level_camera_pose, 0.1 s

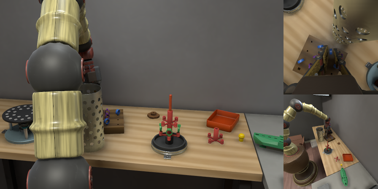R -178 536 1103, 17 95 -25, -84 1 -54, 18. Base. Camera 606, 0 38 92, 100 0 0
R456634526517595475416501446018 B500500500

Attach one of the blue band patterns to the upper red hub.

R456637526
